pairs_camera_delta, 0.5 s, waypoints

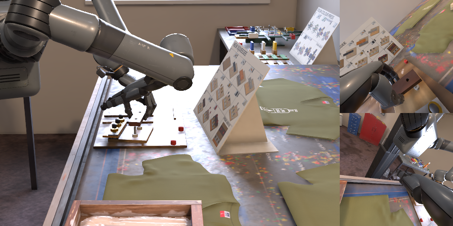R -83 24 1405, -3 94 35, -79 -24 57, 28, tips 58 103 74, 33 143 96, 6 153 101, -22 145 97. L -101 5 1814, -1 95 32, -99 -5 13, 31, tips 16 -22 123, 26 -70 124, 6 -69 124, -14 -42 56. Base. Camera 657, 0 -95 -32

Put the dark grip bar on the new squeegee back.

R: position x=+0 y=+0 z=+0 grip=+1 thumb thumb_x=+0 thumb_y=+0 thumb_z=+0 index index_x=+0 index_y=+0 index_z=+0 middle middle_x=+0 middle_y=+1 middle_z=+0 ring ring_x=+0 ring_y=+0 ring_z=+0 | L: position x=-4 y=+7 z=+0 rotation rx=-0.2 ry=+0.8 rz=+0.7 grip=-15 thumb thumb_x=+2 thumb_y=-17 thumb_z=-4 index index_x=-1 index_y=+7 index_z=-2 middle middle_x=+0 middle_y=+9 middle_z=-3 ring ring_x=+0 ring_y=+0 ring_z=+0 | base forward=+0 left=+0 turn_left=+0.0
